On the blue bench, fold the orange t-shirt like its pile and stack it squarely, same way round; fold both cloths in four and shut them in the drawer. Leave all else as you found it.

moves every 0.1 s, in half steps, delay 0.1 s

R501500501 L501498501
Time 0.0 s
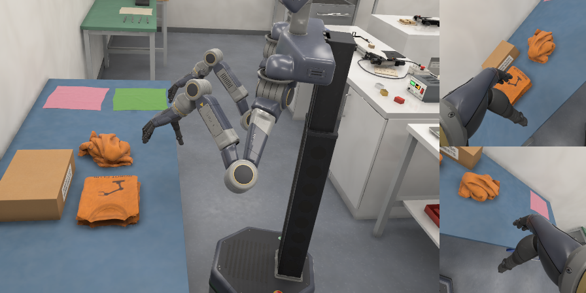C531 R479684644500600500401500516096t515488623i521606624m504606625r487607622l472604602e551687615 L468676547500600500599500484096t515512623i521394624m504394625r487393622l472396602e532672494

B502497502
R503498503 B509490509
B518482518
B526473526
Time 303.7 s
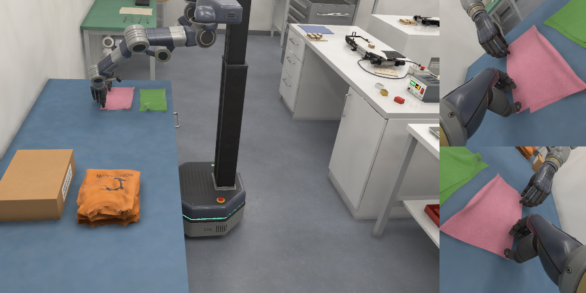C531 R367728768500600497503497400036t515522625i521572626m504572626r487573622l473574609e438685809 L372728717499600503524503403035t514478624i521428626m504428626r487427622l472426609e427626665

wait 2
L503500500
R503500500 L503502500
R503502500 L503504500
L501508501t501501500
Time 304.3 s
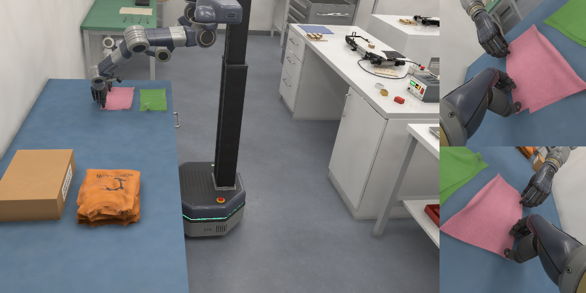C531 R368728768500600497503497400036t514522625i521572626m504572626r487573622l473574609e438685809 L372728717499600503525503403035t514478624i521428626m504428625r487427622l472426609e427626666

L501510501500502500500
R500502500t501499500 L503508500
hold
hold
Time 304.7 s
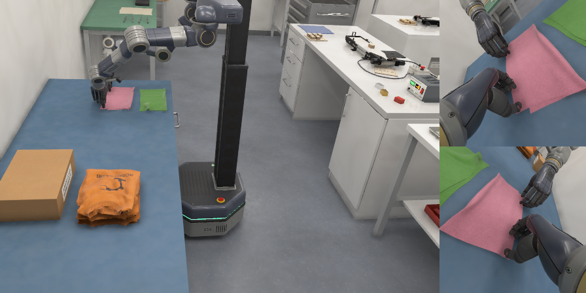C531 R368728768500600497503497400036t515522624i521572626m504572626r487573622l473574609e438685809 L371728717499600503524503403035t515478624i521428626m504428625r487427622l472426609e427627666

R503504500t501500500i500499500m500499500r500496500l500497500 Lt500498501i500503500m500503500r500503500l500502500
Rt501506499i500496499m500497499r500493500l500494500 L503506500t500493499i500505499m500503499r500507500l500506500
R501502499t500503500i500496500m500496500r500496500l500497500 L504506501t501485497i500509498m500505499l500506500
Rt500504500i500498500m500499500r500496500l500496500 L503506503t502478494i499512497m501506498r500506500l501506500
R503502497t501510498i500495499m500497499r500497500l500497500 L503504503t501486496i500508498
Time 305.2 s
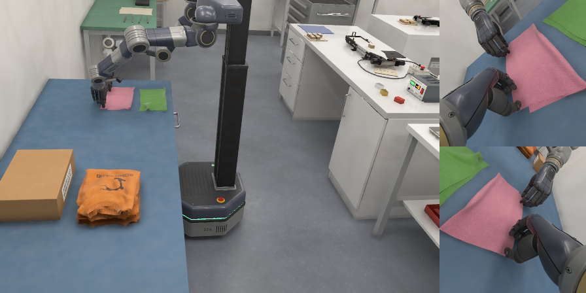C531 R368729768500600497503497400030t515525624i521569625m504569625r487567622l472570609e438685809 L371729717499600503524503403020t516469623i521435624m504432625r487434622l472431609e427627666

R503502497t501519495i500490497m500495498r500496500l500496500 L503502503t499508503i500496502m500500501
R503502497t502520494i500489497m500494498l500497500 L503502503t499506503i500497501m500500501r500503500l500503500
R503500497m500495499r500498500l500497500 L503504503t500496500i500502500m500502501
R503500497i499496499m500496499r500497500l500497500 Lt501486496i500508498m500505499r500503500l500503500
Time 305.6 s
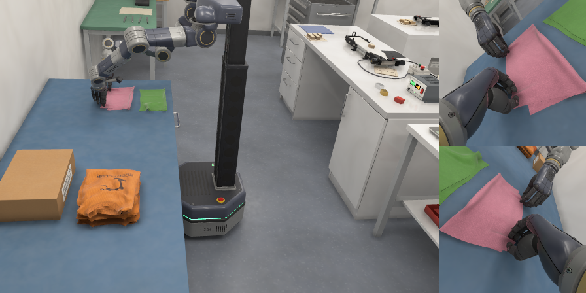C531 R368729767500600497503497400004t517543619i521559623m504564624r487563622l472566609e438686809 L371729718499600503524503403013t516464622i521437624m504435624r487437622l473435609e427627666

R503502497t500504500i499496500m500496500l500497500 L503506503i500508498m500505499l500502500
R501502499t500504499r500497500l500497500 Lt501491496i500506498m500504499r500503500l500503500
R501502499t500505499i500495499m500497500r500497500l500497500 L504506501t501493497i500506499m500503500r500503500l500503500
R501504499t500507498i500494499m500496500r500497500l500497500 L503506503
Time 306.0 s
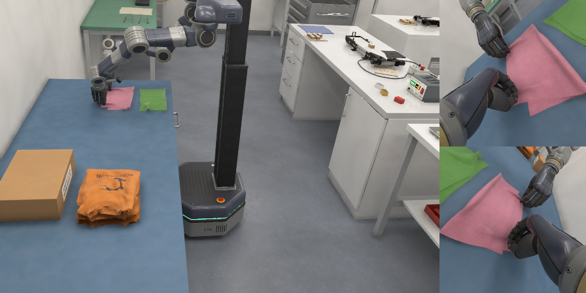C531 R368729767500600496503496400000t517544620i520558623m504560623r487560622l472562609e438686809 L371729719499600503524504403000t516456620i521443623m504440623r487440622l472438609e427628667

R501504499r500497500l500497500 Lt501492497
R501504499t500508497i500493498l500497500 L503508503t501491496i499506498m500503499r500502500l500502500
R501506499t501509497i500492498m500497500r500497500l500497500 Lt501490496i499507498l500502500
Rm500497499
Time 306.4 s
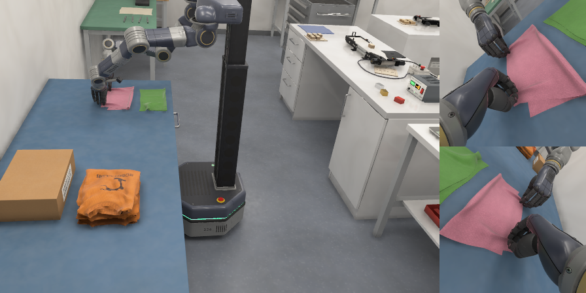C531 R368729766499600496503496400000t517544621i521557624m504556624r487556622l472558609e438685809 L371729719499600504524504403000t516457621i521444624m504443623r487443622l472442609e427628667

Lm500501500
Rt500511496i500491497m501497499r500498500l500498500 Lt501489496m500501500r500501500l500501500
hold
Li500507498m500501500r500501500
R503506500t500511495r500499499 Lt501489496r500501500l500501500
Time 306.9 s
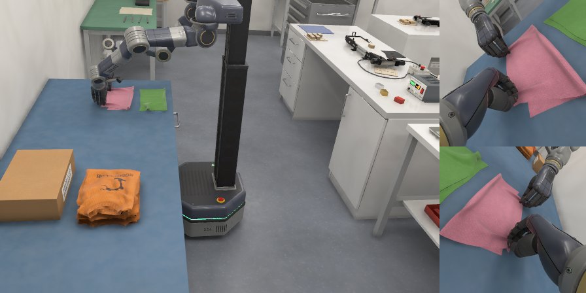C531 R368729766499600496503496400000t517544621i521556624m505554623r487553622l472555609e438685808 L371729719499600504524504403000t516456621i521444624m504444623r487445622l472443609e427628667

Rl501499500 L503508500i500508497m500502500
R504500501501498499500r500499500 L506502500t501488495r500501500l500501500
R507492501 L507494501
R510480501i499490497 L510482501i499509497r500501500l500501500e505494486
R514468503501500499500 L513468501e508486477
R520460502t500512495 L518460501e509480476
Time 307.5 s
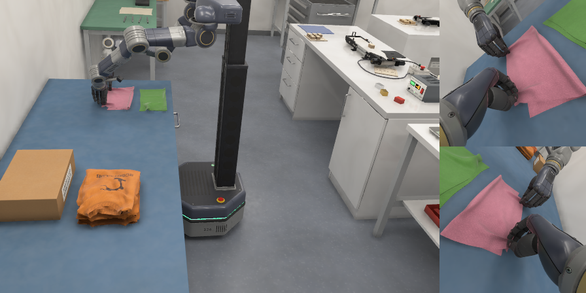C531 R369726766500600497504497400000t517544621i521556625m505554623r487553622l473554609e438686809 L372727719499600503524503403000t516456621i521443624m504445623r487446622l472444609e428625664

R524458504m500497499e501494501 L523460502t501488495m500502500r500501500e512476476
R526460502i499490496r500499500l500499500e509504503 L524460504e514476477
R527464504 L530462504i500510497e515478476
R530464504t501513495 L530462504l500501500e518474476
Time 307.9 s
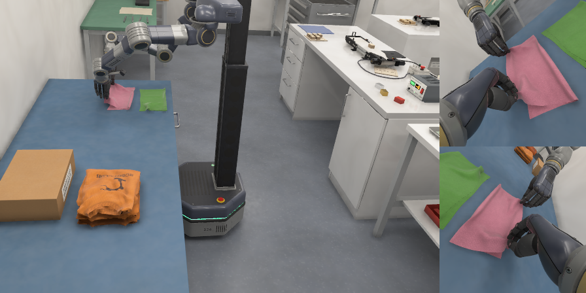C531 R374718767501600497504497400000t516544621i521556625m505554623r487552622l473554609e441687810 L377718720499600503524503403000t516456621i521443625m504445624r487447622l472444609e432619658

R531464505 L531464505t501487495m500502499r500501500e514474483
R533468504i499489496 L531468505i499510496e512474487
R533472504 L533472504l500501500
R534474505 L534474505i499511496m500503499r500501500
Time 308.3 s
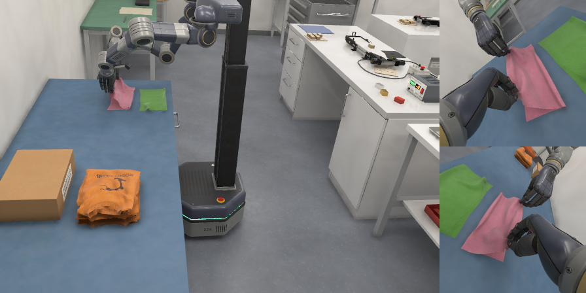C531 R381710768500600497504497400000t516545622i521557625m505554624r487552622l473553609e444689810 L384710721499600503524503403000t516455622i521443625m504445624r487448622l472445609e435612654

R537474505r500499500 L537474505
R538474506 L540474505
R541478506 L541478506t502487495
R540480505 L540480505
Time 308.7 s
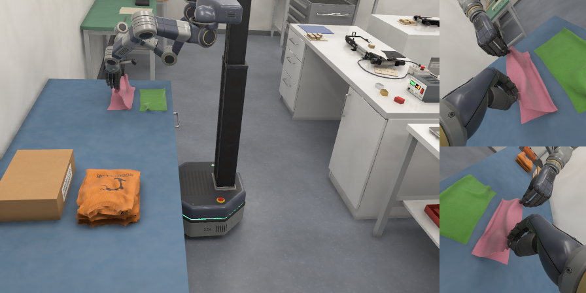C531 R388704769500600497504497400000t516545622i521557625m505554624r487551622l473553609e449692810 L392705722499600503524503403000t516455622i521444625m504446624r487448622l472446609e439605652

R534484505 L535484504t502487494i499512496l500501500
R526488505 L527488504t502487494m500504499r500501500
R520494502 L518494504
L510496501t502486494
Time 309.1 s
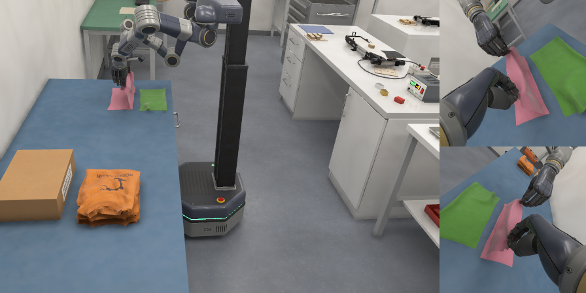C531 R395701770501600497504497400000t516545622i521557625m505554624r487551622l473553609e452693810 L398702723499600503524503403000t515455622i521444626m504446624r487449622l472447609e441601651

R503498500 Li499512495l501501500
hold
Li499513495m501504498r500501500
hold
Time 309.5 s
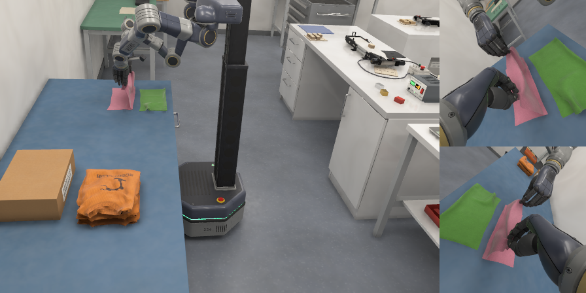C531 R396701770501600497504497400000t516545622i521557625m505554624r487551622l473553609e452693810 L399702723499600503524503403000t515454622i522444626m503446625r487449622l473448609e441601651

hold
Li498512495
hold
hold
